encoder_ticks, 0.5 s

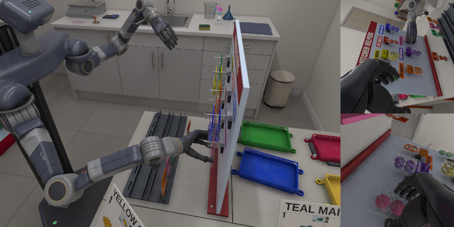R joints 31 63 -56 68 76 -39 -102, 739 -125 171, 92 0 -39, 0 100 0, 53, tips 15 12 125, 21 80 126, 4 80 125, -13 80 121, -28 80 109. L joints 71 91 -39 82 -70 85 120, 501 341 382, 60 0 -80, -30 93 -22, 64, tips 15 -7 125, 21 -86 126, 4 -86 125, -12 -86 122, -27 -89 109. Torso joints 450. Base. Camera 705 -726 788, -15 78 -60, 98 18 0
2403,2764,1415,2825,2917,1606,886,53,15,12,125,21,80,126,4,80,125,-13,80,121,-28,80,109,2856,3085,1599,2985,1248,3019,3411,64,15,-7,125,21,-86,126,4,-86,125,-12,-86,122,-27,-89,109,450,0,0,2048

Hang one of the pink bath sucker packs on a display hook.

2402,2761,1416,2822,2919,1608,880,38,15,16,125,21,78,125,4,79,125,-13,80,121,-28,80,109,2856,3085,1599,2985,1248,3019,3411,63,15,-7,125,21,-86,126,4,-85,125,-12,-87,122,-27,-89,109,450,0,0,2048
